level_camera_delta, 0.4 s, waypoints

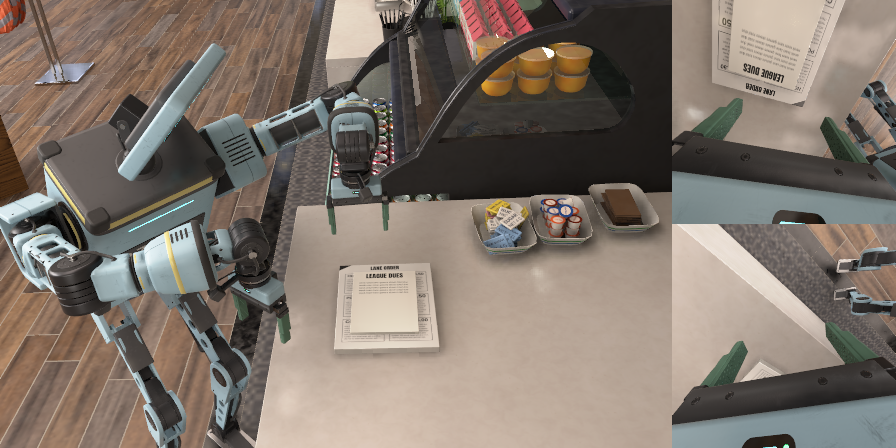R -219 929 1016, 0 100 0, -77 0 64, 110. L -14 893 1294, 1 100 -2, -100 1 -1, 110. Camera 1049, -4 56 83, 100 8 0

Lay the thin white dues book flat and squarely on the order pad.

R500501500 L498497502501500501500
